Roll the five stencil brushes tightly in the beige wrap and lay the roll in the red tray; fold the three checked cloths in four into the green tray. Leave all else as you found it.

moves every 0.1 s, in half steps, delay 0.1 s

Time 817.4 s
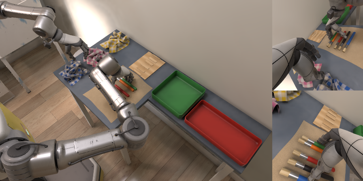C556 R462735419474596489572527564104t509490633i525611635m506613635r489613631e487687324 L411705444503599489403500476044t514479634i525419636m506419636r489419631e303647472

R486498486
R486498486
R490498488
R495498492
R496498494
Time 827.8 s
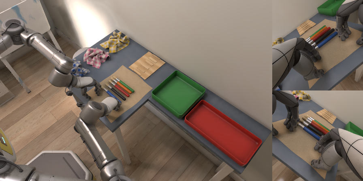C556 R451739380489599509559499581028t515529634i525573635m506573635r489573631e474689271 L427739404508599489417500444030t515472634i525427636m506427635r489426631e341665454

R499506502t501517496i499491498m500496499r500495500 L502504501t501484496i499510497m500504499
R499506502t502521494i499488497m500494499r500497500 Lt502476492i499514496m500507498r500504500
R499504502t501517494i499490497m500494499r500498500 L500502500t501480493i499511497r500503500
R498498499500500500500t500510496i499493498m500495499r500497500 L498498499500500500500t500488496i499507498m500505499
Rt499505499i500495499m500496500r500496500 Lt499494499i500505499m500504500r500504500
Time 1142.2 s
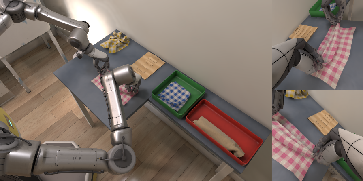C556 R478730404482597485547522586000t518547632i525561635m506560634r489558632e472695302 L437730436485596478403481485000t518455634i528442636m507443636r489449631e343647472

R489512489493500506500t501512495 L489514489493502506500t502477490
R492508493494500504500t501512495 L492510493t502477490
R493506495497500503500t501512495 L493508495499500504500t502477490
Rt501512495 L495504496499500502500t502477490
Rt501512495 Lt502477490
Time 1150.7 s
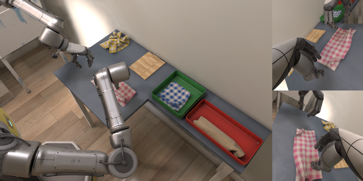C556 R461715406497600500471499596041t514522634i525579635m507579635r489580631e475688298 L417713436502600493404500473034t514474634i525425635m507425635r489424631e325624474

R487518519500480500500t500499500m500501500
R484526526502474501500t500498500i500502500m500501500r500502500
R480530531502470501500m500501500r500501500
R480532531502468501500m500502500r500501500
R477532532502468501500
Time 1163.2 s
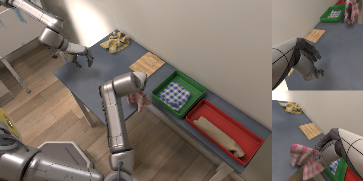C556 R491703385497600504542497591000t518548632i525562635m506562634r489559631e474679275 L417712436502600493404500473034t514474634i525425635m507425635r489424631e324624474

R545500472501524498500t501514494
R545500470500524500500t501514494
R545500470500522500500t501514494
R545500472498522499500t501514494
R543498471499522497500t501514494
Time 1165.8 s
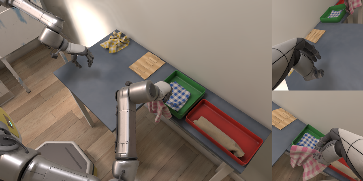C556 R515704374499600504572498570000t518548632i525562635m506562634r489559631e474679272 L417712436502600493404500473034t514474634i525425635m507425635r489424631e324624474

R530512535501502498500t501514494
R530512535t501514494
R529514532501500498500t501514494
R527518529t501514494
R526522527t501514494
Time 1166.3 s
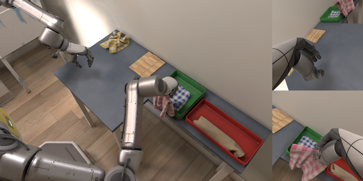C556 R524709383499600505572497569000t518548632i525562635m506562634r489559631e475682283 L417713436502600493404500473034t514474634i525425635m507425635r489424631e325624473

R524524526t501514494
R524524526t501514494e502506535
R523522525t501514494
R523518524t501514494
R521518523t501514494
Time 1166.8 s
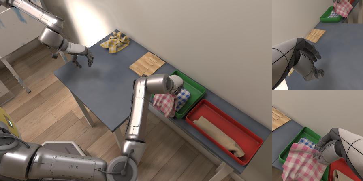C556 R531716390499600505572497569000t518548632i525562635m506562634r489559631e476684291 L417713436502600493404500473034t514474634i525425635m507425635r489424631e324624474

R521518523t501514494
R521516523t501514494
R521514523t501514494
R520514520t501514494
R518514520t501514494
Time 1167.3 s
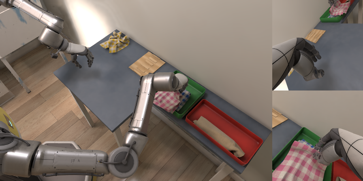C556 R537720396499600505572497569000t518548632i525562635m506562634r489559631e476685300 L417713436502600493404500473034t514474634i525425635m507425635r489424631e324624474

R516514519t501514494
R516514519t501514494
R516512519t501514494
R515512516t501514494
R513512516t501514494
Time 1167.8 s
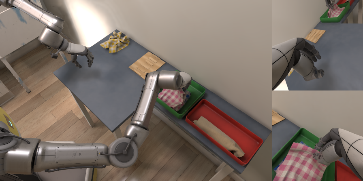C556 R542724401500600505572497569000t518548632i525562635m506562634r489559631e475686308 L417713436502600493404500473034t514474634i525425635m507425635r489424631e324624474

R513512516t501514494
R514512514t501514494
R512514513t501514494
R512512513t501514494
R512512513t501514494
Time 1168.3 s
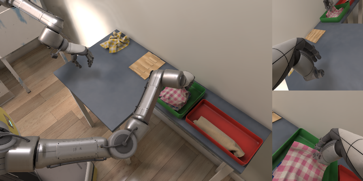C556 R546729405500600505572497569000t518548632i525562635m506562634r489559631e474686315 L417713436502600493404500473034t514474634i525425635m507425635r489424631e324624473

R510510512t501514494
R508510512t501514494
R507506509t501514494
R504504506t501514494
Rt501514494
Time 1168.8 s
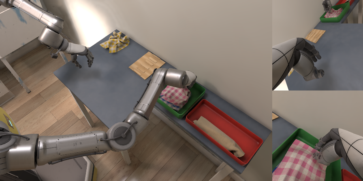C556 R550732408500600505572497569000t518548632i525562635m506562634r489559631e473685321 L417713436502600493404500473034t514474634i525425635m507425635r489424631e324624473

Rt501514494
Rt501514494
Rt501514494
Rt501514494
Rt501514494
Rt501514494
Rt501514494
Rt501514494
Rt500512495i498490497m500497499
R497496497t499503499i499495499m501499500r500502500
Rt498492502i500501500m501502501r500506500
Rt498489502i500503500m501503501r500507500
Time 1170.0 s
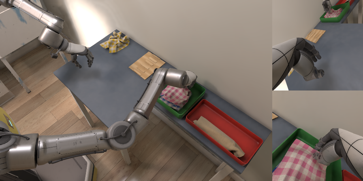C556 R550732408500600505572496569000t518547632i525562635m506562634r489560631e473685321 L417713436502600493404500473034t514474634i525425635m507425635r489424631e324624474

R496496499t498488502m500504501
Rt499495501i500501501m500501501r500501500
R496494499t499496500i500503500m500503500r500503500
R496494499t500501500i500501500m499500500r500501500
R498490499t500498500i500503500m500503500r500503500
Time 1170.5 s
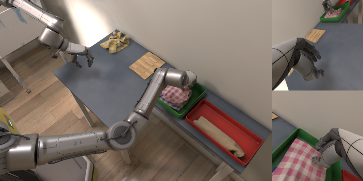C556 R550731408500600505572496569014t516535634i525565635m507566635r489566631e473685321 L417713436502600493404500473034t514474634i525425635m507425635r489424631e324624474

R500486500
R499480502
R499478502
R499476502
R499476502m500499500r500499500
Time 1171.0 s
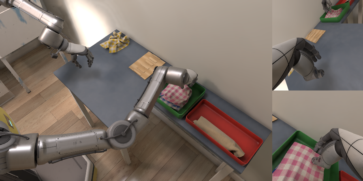C556 R550728409500600505572496569018t516534634i525568635m507568635r489568631e474683321 L417713436502600493404500473034t514474634i525425635m507425635r489424631e324624474

R496472499
R491466495t500501500i500499500r500500501
R487462489m500499500r500499500
R480460484
R472462479499498504500i500499500
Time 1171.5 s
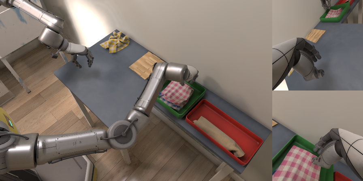C556 R548719407500600505572496569016t516535634i525567635m507567635r489567631e475681317 L417713436502600493404500473034t514474634i525425635m507425635r489424631e324624474

R465464474495496507500
R457466471495494509500t500501500m500499500e510484467
R452470467494494511500t500501500i500499500
R453470465494494511500t500502500i500498500r500499500
R453470465494494511500t500501500i500499500r499500500
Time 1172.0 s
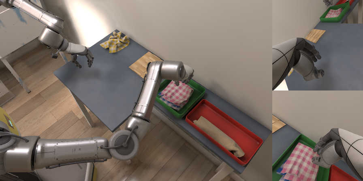C556 R539712400494600502570503572014t516536634i525566636m507566635r489567631e477678307 L417713436502600493404500473034t514474634i525425635m507425635r489424631e324624473

R452470467494494511500m500499500r500499500
R452470467493494512500
R459474472494494511500
R469480480495494507500
R481488487496498505500
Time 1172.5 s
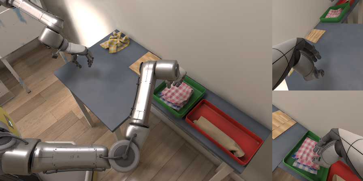C556 R527705392487599496565512575013t516536634i525565636m507565635r489566631e478676299 L417712436502600493404500473034t514474634i525425635m507425635r489424631e324624473

hold
hold
hold
hold
R485498507501496498500r500499500 L498500506501498498500t500499500
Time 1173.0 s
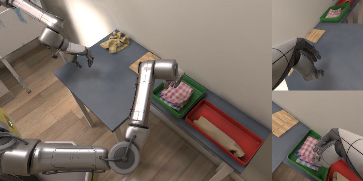C556 R527705392485599495565514575013t516536634i525565636m507565635r489566631e478675299 L417713436502600493404500473034t514474634i525425635m507425635r489424631e324624473

R472498517503494497500t500501500i500499500 L498500516i500501500m500501500r500501500
R453498534504490495500 L497502531501496498500t500496500i500502500
R438498545507488494500 L495504541501492496500t500499500i500501500
R427500554507486492500m500499500 L497504548503492497500t500498500i500501500r500502500
R421502558508484490500r500499500 L498504552504492495500t500493498i500504499m500502499r500502500
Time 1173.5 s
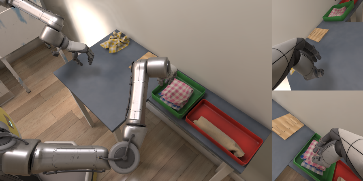C556 R517705399489599498559508580011t516537634i525564636m507565635r489565631e478679300 L417713443504600494405502469030t515472634i525426635m507426635r489425631e321626475

R418502559508482490500e494518528 L498504552504490495500t500499500i500502500m500502500r500502500
R418502559508482490500 L498506552502490494500t500496500i500502500r500502500
R419500557509484493500t500501500i500499500m500499500 L497504554501492496500t499503501i500499501m500500501r500501500
R419502557509484493500m500499500 L497504554503492497500t500499500i500502500m500503500r500502500
R418502559510482491500 L499504553504492495500t500497500m500502500
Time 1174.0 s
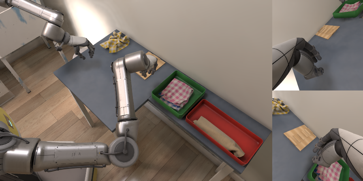C556 R497706415498600504547498588010t516538634i525563636m507563635r489564631e476684308 L418715457508600496408506462025t515469634i525428635m506427635r489428631e316628476

R421502558508482490500r500499500 L499504553504490495500t500500501m500501500r500501500
R425506559509482493500 L498504552504490495500t500501500r500502500
R429508565510482491500 L498504552504490495500t500495498i500504499m500503499r500503500
R434514569510482491500 L499506553504492495500t500498500i500501500m500501500r500501500
R437516571512482492500 L499506553504492495500t500498500i500502500m500504500r500502500e499506502
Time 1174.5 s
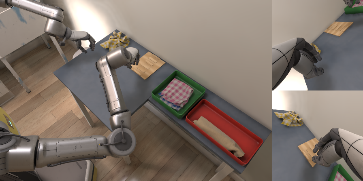C556 R476708434506599512530486594009t516538634i525563636m507563635r489563631e472690320 L418717473512599500412511454018t516465633i525432635m506431635r489431631e313631477

R441518572512482492500t500501500i500499500m500499500 L500508551503492497500t500497500m500501500
R441518572512482490500 L503508548503492497500t500501500i500500501r500501500
R441520572512480490500 L511512545503494497500i500499500r500501500
R441520572514480492500i500499500e472516552 L514518544504494495500t500496499i500503499m500502500r500502500
R443520573514480492500 L518520543t500501501i500502500m500500501r500501500
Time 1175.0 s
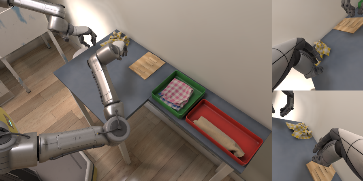C556 R463712452511597522514476596007t517539634i525562636m507562635r489563631e465695333 L420719485515599503415514450018t516466634i525432635m506432635r489433631e314633478

R443520573512482490500 L519522541503496497500t500500501i500501500r500502500
R446522572512482490500 L519522541503496497500t500496499i499502500m500501500r500501500
R450528571512484492500 L519522541503496497500t500499500i500501500
R458536572511488493500 L518522543503496497500t500498500
R465544572510490495500 L520522539503496497500t500494498i500503499m500502499r500501500
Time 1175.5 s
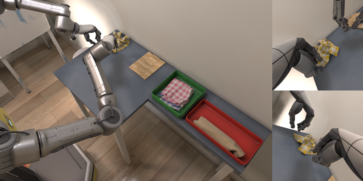C556 R448720474514593534496466594007t517539634i525561636m507562635r489563631e455699347 L425726498517598506417518447013t516463634i525435635m506434635r489435631e319639478

R470546568510492495500 L518522539504496495500t500499500i500501500m500502500
R476544559510494497500 L517520534503496497500t500496499i500502500
R483532545507496498500 L512514526503496497500t500492498i499505499m500502500
R490520528507498498500 L507508515t499502501i500499500m500499500
R496508511 L504502506i500498501m500500501
